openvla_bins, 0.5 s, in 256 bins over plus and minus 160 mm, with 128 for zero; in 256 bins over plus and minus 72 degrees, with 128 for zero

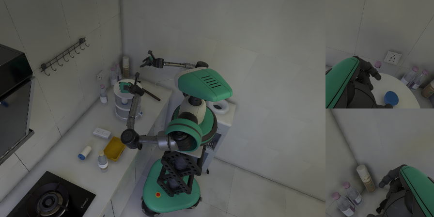R -162 -361 1684, -81 26 53, 22 -70 68, 38, tips 15 11 124, 15 83 125, 6 43 74, -10 41 66, -21 39 59. L -263 -179 1521, -3 -20 98, 99 11 5, 34, tips 15 -13 125, 16 -80 125, 6 -44 75, -10 -41 66, -21 -39 60. Base. Camera 1366, 11 -68 -73

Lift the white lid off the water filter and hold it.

128 128 128 128 128 128 100 128 128 128 128 128 128 128 128 128 128 128 128 128 128 128 127 130 169 128 128 128 86 127 130 128 127 127 128 128 128 129 128 128 129 127 128 128 128 128 128
